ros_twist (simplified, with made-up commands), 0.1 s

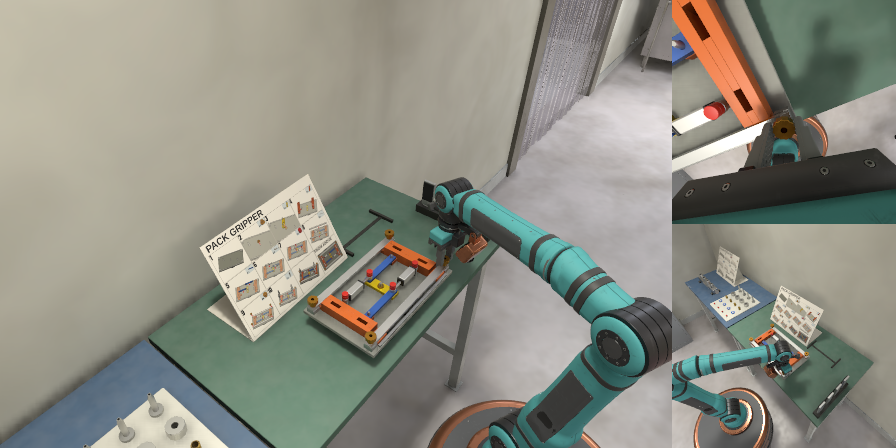R 443 -179 107, 0 0 -100, -20 -98 0, 29. Base. Camera -21 850 1130, 50 -59 -63, -77 -63 -2

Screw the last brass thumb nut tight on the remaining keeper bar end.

twist: {linear: {x: 0.000, y: 0.000, z: 0.000}, angular: {x: 0.00, y: 0.00, z: 2.03}}
gripper: {position: 0.044}
cmd_vel: {linear: {x: 0.000, y: 0.000}, angular: {z: 0.00}}
